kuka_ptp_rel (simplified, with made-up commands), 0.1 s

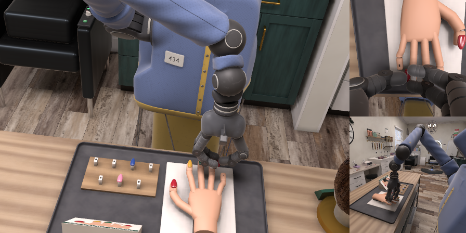R joints 135 8 -108 122 -55 27 -64, 524 143 74, 8 5 -100, 2 -100 -5, 0, tips 0 -13 159, 15 9 160, -15 8 160. Torso joints 454. Base. Camera 1332 110 936, -74 -9 -66, -19 98 8

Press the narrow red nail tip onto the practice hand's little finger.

PTP_REL {A1 -0.40, A2 -1.14, A3 -0.12, A4 -1.59, A5 -0.38, A6 1.94, A7 -0.83}
